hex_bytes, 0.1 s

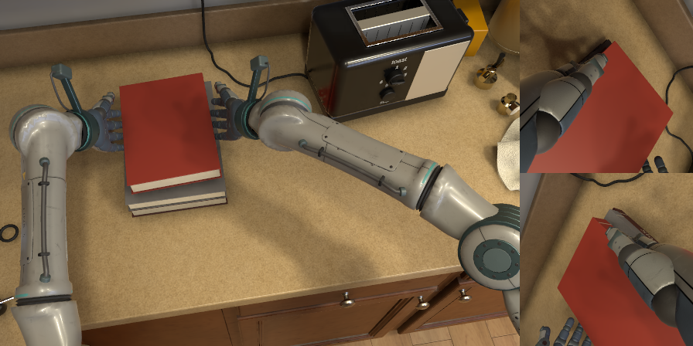R -133 708 528, -98 13 14, 19 79 58, 26, tips 55 104 74, 27 140 92, 4 149 98, -18 142 92, -40 120 81. L -206 718 524, 83 35 43, 52 -75 -41, 26, tips 56 -104 75, 26 -140 92, 4 -150 96, -18 -142 92, -40 -119 82. Camera 888, 0 87 49, 100 0 0

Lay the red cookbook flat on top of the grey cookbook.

7E482D801800800800E248008008008008008008008008008008008008008008007DF7CE817800800800E12800800800800800800800800800800800800800800800
